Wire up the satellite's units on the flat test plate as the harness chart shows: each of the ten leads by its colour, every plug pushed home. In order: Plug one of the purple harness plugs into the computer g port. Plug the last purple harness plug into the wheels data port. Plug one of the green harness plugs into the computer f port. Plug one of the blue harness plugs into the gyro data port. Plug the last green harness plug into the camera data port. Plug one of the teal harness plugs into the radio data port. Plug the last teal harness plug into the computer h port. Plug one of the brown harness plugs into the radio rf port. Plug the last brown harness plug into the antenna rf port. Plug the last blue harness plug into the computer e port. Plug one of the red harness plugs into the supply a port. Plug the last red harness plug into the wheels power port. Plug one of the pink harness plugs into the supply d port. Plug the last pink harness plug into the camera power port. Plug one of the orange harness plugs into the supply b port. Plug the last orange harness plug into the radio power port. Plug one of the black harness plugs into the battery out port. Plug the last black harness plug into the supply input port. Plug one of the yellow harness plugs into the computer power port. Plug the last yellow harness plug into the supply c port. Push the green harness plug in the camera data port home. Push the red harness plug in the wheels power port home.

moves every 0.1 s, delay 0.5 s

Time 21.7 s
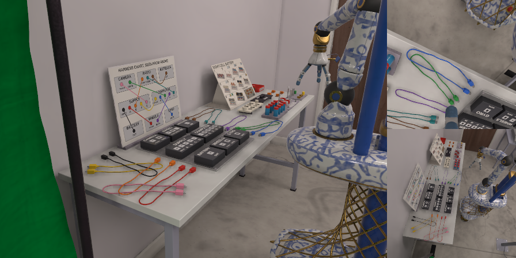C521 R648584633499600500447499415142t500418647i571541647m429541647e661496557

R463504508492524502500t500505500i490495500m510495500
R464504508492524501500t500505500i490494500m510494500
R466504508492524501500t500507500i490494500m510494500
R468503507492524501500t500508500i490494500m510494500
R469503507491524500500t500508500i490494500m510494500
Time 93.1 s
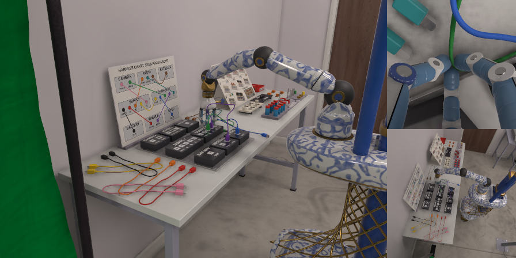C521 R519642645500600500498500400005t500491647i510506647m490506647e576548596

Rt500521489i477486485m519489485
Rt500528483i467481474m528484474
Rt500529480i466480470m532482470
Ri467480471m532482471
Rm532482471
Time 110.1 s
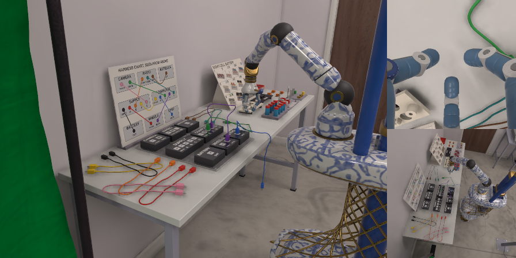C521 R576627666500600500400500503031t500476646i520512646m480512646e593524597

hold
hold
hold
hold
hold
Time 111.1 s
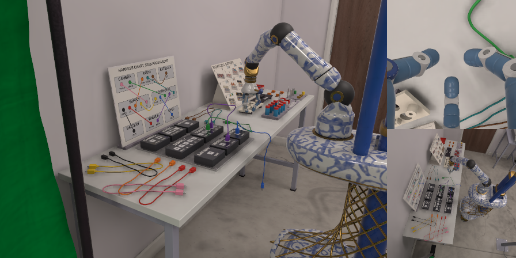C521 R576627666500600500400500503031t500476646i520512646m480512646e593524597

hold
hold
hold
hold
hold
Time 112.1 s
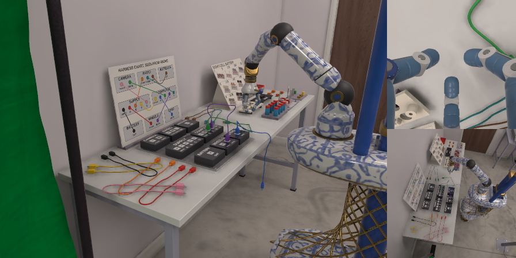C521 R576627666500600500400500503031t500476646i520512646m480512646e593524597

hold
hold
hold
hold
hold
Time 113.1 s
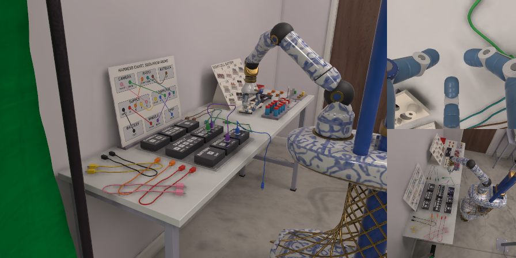C521 R576627666500600500400500503031t500476646i520512646m480512646e593524597

hold
hold
hold
hold
hold
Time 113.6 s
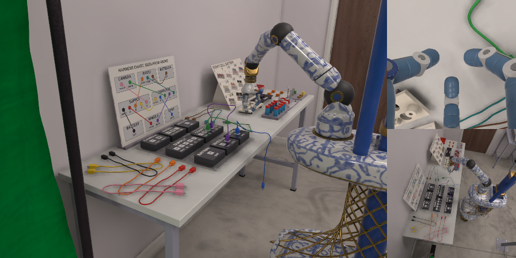C521 R576627666500600500400500503031t500476646i520512646m480512646e593524597

hold
hold
hold
hold
hold
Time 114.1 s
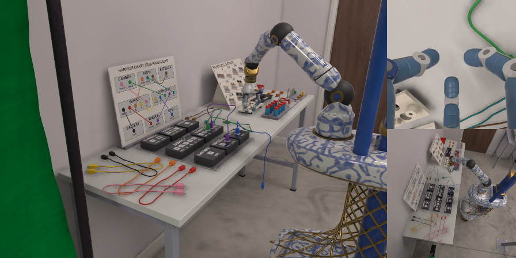C521 R576627666500600500400500503031t500476646i520512646m480512646e593524597

hold
hold
R500484500
R500469500
R500464500
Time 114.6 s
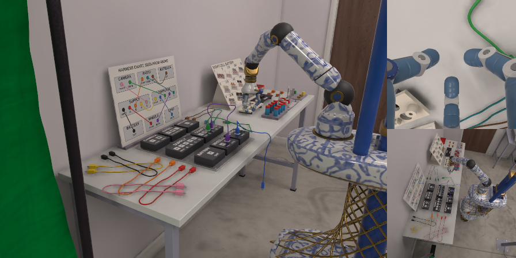C521 R576627666500600500400500503031t500476646i520512646m480512646e593524597

R500468500e505491491
R501480501
R500493500
hold
hold
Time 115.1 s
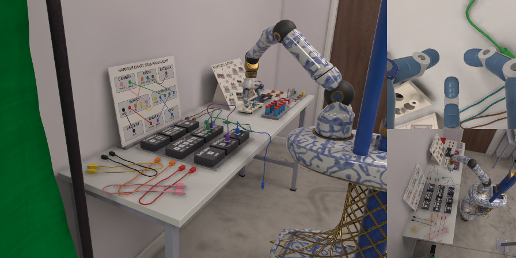C521 R575618666500600500400500503031t500476646i520512646m480512646e595522595

hold
B501499500
B505494500
B514485500
B524474501
B531467502
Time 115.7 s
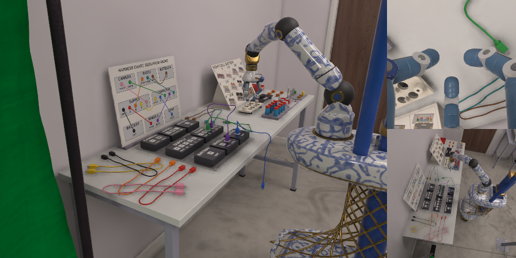C521 R575611666500600500400500503031t500476646i520512646m480512646e597519593

B534463502
B535462501
B532465501
B526472501
B518481501
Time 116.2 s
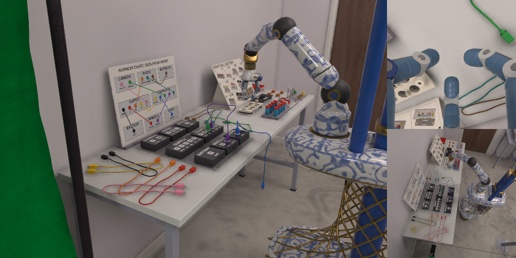C521 R574611674500600500400500503031t500476646i520512646m480512646e595519601

hold
hold
hold
hold
hold
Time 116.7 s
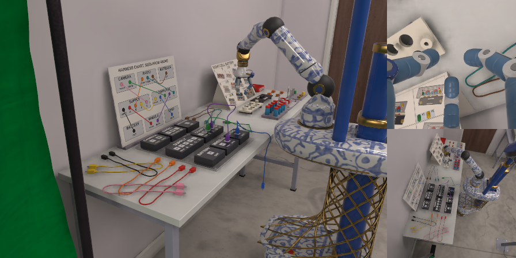C521 R568612699500600500400500502031t500476646i520512646m480512646e590519626

hold
R499496496500504501500
R498493492500508502500
R498494488500513503500
R497498486500518503500
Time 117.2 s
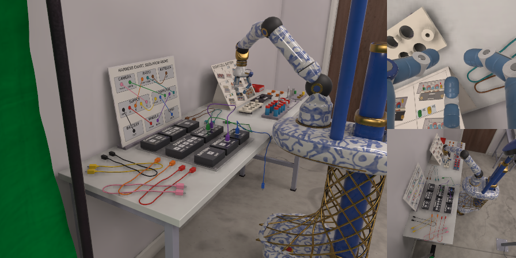C521 R568611701500600500400500502031t500476646i520512646m480512646e589519629

R496499484500522504500
R496500483500524506500
R497500484499525506500
R497500484498526506500
R497499485497526506500e502494486
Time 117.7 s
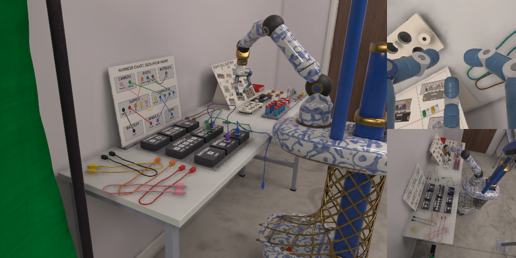C521 R567609698497600500401497513031t500476646i520512646m480512646e590517626

R497499486497525506500
R497500487497525506500
R498501487496526507500
R498500488496525507500
R497500488495525506500
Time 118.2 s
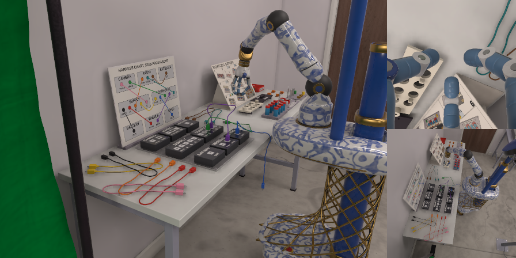C521 R565609689488599503418489556031t500476646i520512646m480512646e593512617

R497500488494525507500
R498500488494524507500
R498500488494524507500e505496490
R497501488493524507500e504496490
R497502488493524507500e506496492
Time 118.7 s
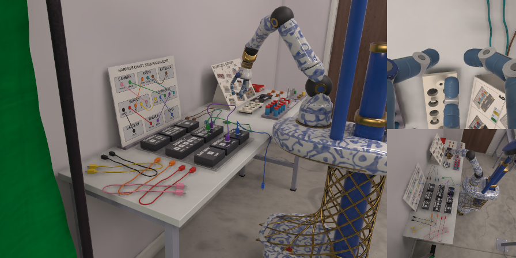C521 R563609682478597505455485588031t500476646i520512646m480512646e596508611

R498502489492524508500e507495493
R498502489492524508500
R498503489491524507500
R497503488490523508500
R497504489490523508500
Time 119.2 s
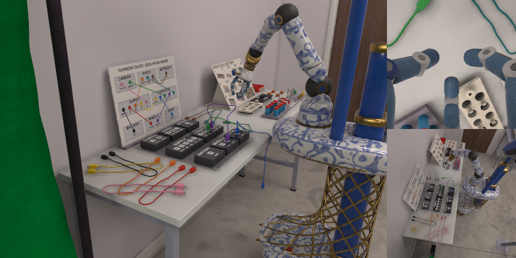C521 R561610676468594507501494600031t500476646i520512646m480512646e599505606

R498506489490523508500
R498506489489523508500
R498507490489522508500
R498509491489522508500
R498510491488522508500e495502501
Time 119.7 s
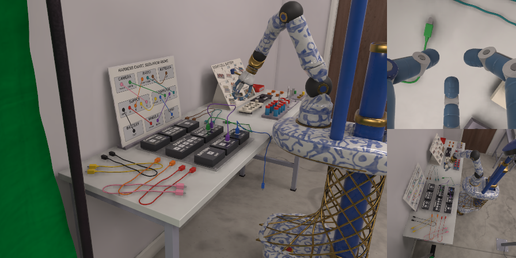C521 R560611669458590508545513588031t500476646i520512646m480512646e603503603

R499511492487521509500e492504502
R499513492487521509500e490505504
R499514493487521509500e487507506
R499515495486520508500
R499516496486519508500
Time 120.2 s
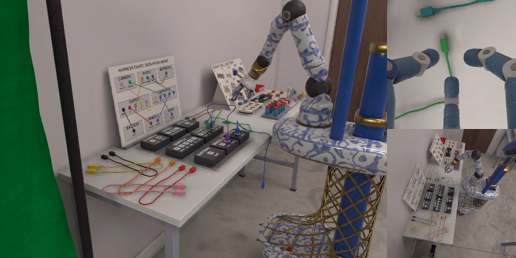C521 R558615664449585511574537557031t500476646i520512646m480512646e605502603

R499517497488517508500
R500516498490514507500
R498516499493509504500
R497515500496505502500
R498509500
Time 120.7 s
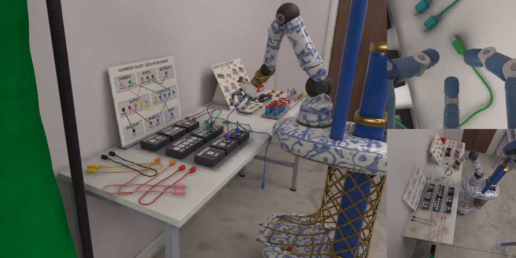C521 R557622660441580512581558513031t500476646i520512646m480512646e598506606

hold
hold
hold
R492507502
R485514503500499501500
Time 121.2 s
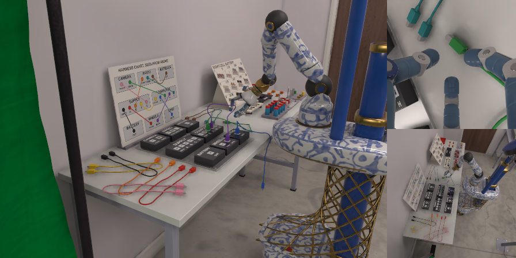C521 R556630659436576513575565486031t500476646i520512646m480512646e588513611

R485518503
R489518502500499500500
R493515502
R496511501
R499506500
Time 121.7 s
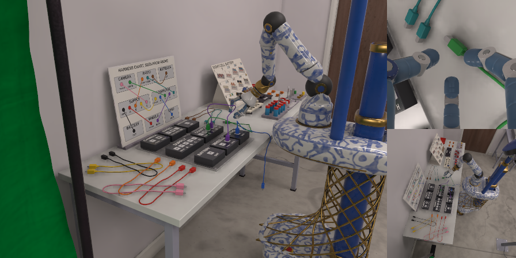C521 R555632659436576514574565485031t500476646i520512646m480512646e586515611

hold
hold
hold
R500501500t500504500i497498500m503498500
R500502500
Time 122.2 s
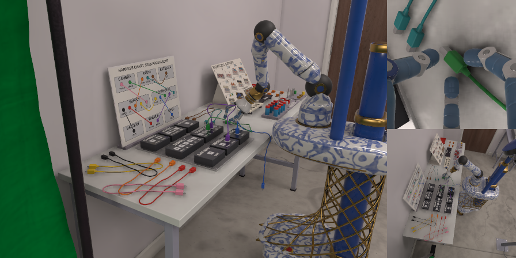C521 R549641661436576512574566486031t500476646i520512646m480512646e578523614

R500502500t500504500i497498500m503498500
R500502500t500504500i497498500m503498500
R500502500t500504501i497499501m503499501e497504499
Rt500504500i497499501m503499501e497504499
Rt500505500i496499501m504499501
Rt500506499i496499500m504499500
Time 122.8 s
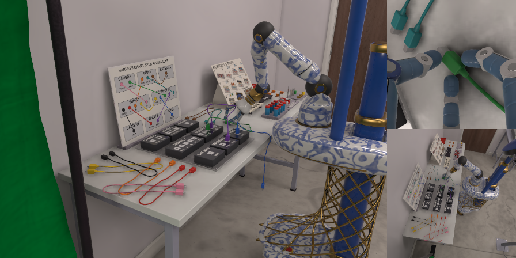C521 R549642661436575513574566486025t500480646i518510646m482510646e577524615

Rt500501500i499501500m501501500
Rt500502498i495499497m505499497
R500499500t500505497i490496495m509496495
R500495500t500507496i488495494m512495494
R500491500
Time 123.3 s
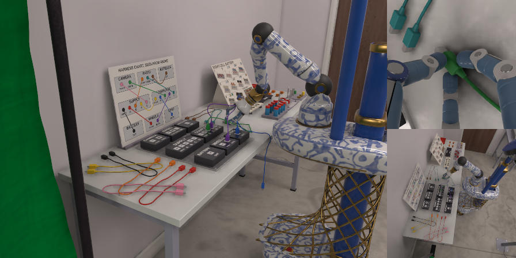C521 R550642661435575513574566486015t500485647i515507647m485507647e576525614

R500488500t500503499
R500486501
R500485501
R500490500i489497495m511497495
hold
Rm512497495
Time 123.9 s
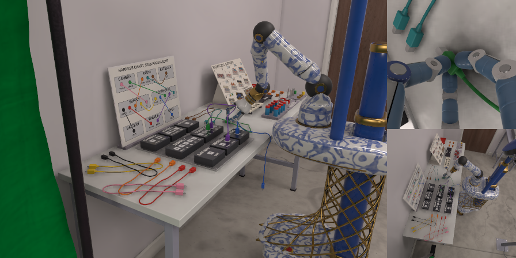C521 R549641660436575513574566486009t500490644i513505646m487505646e578523614

Ri488497495
R500497500t500504498i486496493m514496493
R500486500502498499500t500509495i479492488m521492488
R499474499505495499500t500510494i478492486m522492486
R494463495509491498500
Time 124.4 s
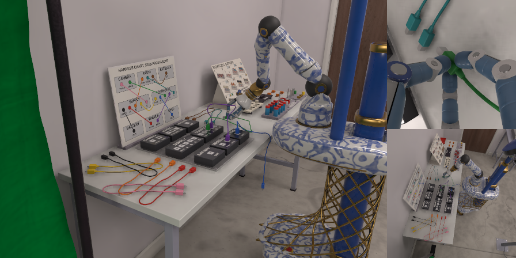C521 R549635660435575513574566486009t500490645i513505646m487505646e582518612

R489457490512488497500t500508496i478492486m522492486
R483456484515484496500t500507496
R477459479517482495500i477493486
R472466475518481494500
R470474473518481494500m523493486
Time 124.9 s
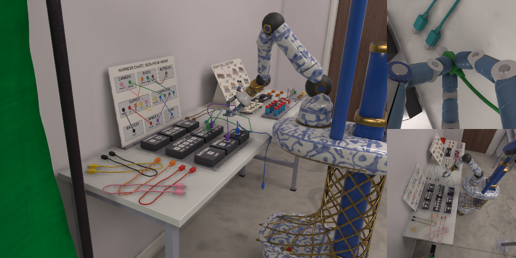C521 R549629660436575513575566491007t500492644i513505646m487505646e588513609

R470480473518481495500t500506497
R470485473518481495500
R471489473517481494500e497501487
R470491473517481494500e492503483
R471493473517481494500
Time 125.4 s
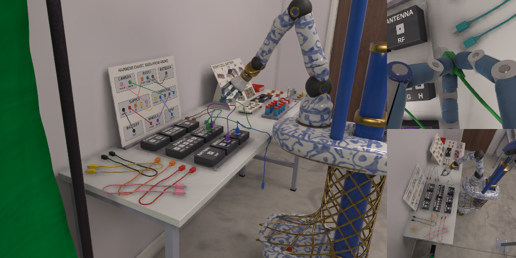C521 R541610653437576515577558527007t500493643i512505646m487505646e611499598

R472494473517480494500i476494486m524494486
R472496474517480494500i476494485m524494485
R472497474517481493500
R472498474517481493500t500505497i477494486m523494486
R472499474517480493500
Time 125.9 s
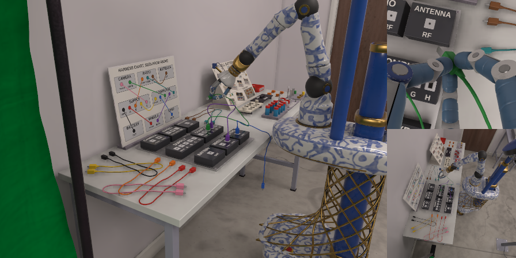C521 R523601637440577519562531572007t500493643i512505646m488505646e613499592

R473500475517480493500m524495486
R472501474517480493500t500505498i476493485
R471502473517481493500i476494485
R471503473516481493500t500504498
R470504472516480492500
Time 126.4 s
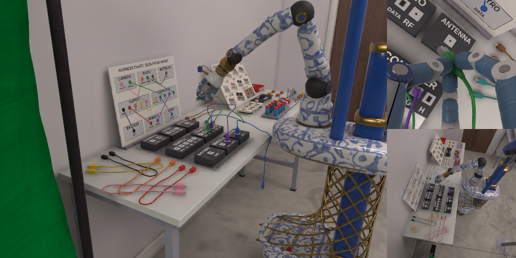C521 R508599622442578522532497595007t500493643i512505646m487505646e604504576

R470505472516480492500
R469507472516480492500m524495485
R468510470516480492500
R466515469515480492500t500510494i479490487m521490487
R466520469515480492500
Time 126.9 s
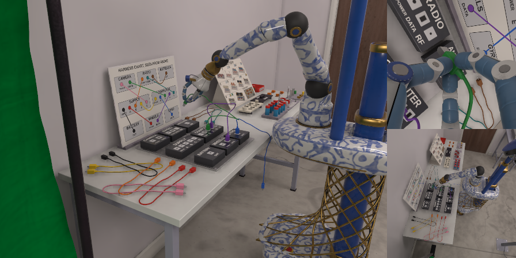C521 R492599608444579526494465593007t500493644i512505646m487505646e594515563

R470527473513482493500e477537492
R476532478511485494500
R485532486509488496500
R492530493506491497500
R497525498503494498500
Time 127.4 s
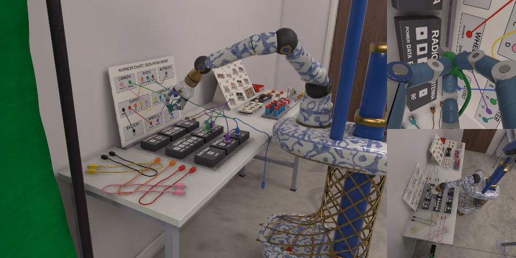C521 R477604594447579529458445572007t500493643i512505645m487505646e583530555

R499520499
R500511500
hold
hold
hold
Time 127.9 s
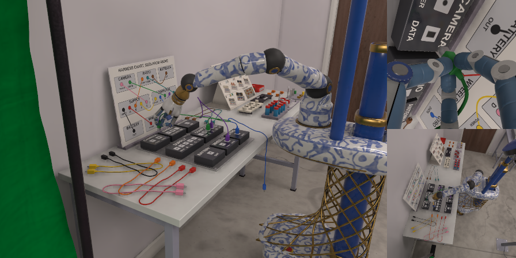C521 R464621582448579532434439543007t500493643i512505645m487504646e573547552

hold
hold
hold
R500500500
hold
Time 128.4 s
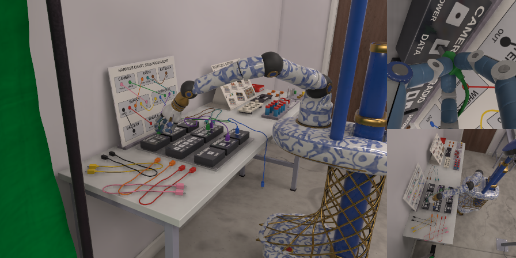C521 R464626582448579531432439541006t500493643i512505645m487504646e572549552

hold
hold
hold
hold
hold
